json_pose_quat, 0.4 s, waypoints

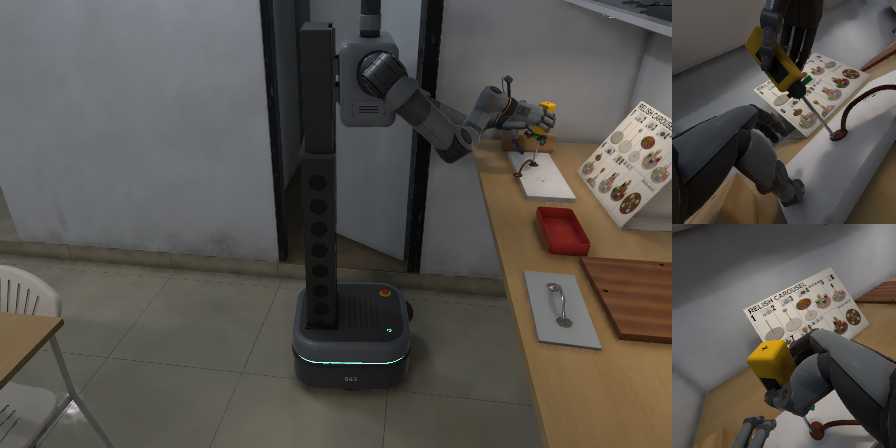R 670 117 184, 69 51 -51, 60 -80 3, 36, tips 23 19 124, 26 71 125, 6 70 124, -15 69 121. L 678 205 58, 51 -39 -77, -62 46 -64, 69, tips 17 -3 121, 27 -89 125, 6 -89 125, -13 -40 66. Base. Camera -16 -1586 702, -2 88 -48, 100 2 -1
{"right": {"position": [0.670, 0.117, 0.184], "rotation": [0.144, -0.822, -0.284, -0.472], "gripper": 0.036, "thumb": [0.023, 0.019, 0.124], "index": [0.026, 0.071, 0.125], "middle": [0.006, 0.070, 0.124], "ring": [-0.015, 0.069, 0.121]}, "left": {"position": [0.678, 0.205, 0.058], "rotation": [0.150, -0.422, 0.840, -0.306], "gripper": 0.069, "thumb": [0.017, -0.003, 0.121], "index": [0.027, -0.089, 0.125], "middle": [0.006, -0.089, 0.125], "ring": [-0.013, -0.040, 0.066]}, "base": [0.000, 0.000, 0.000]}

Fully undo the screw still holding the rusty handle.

{"right": {"position": [0.674, 0.116, 0.195], "gripper": 0.021, "thumb": [0.023, 0.049, 0.115], "index": [0.025, 0.054, 0.120], "middle": [0.006, 0.063, 0.122], "ring": [-0.015, 0.064, 0.119]}, "left": {"position": [0.678, 0.206, 0.051], "rotation": [0.151, -0.424, 0.839, -0.306], "gripper": 0.082, "thumb": [0.015, 0.010, 0.119]}}
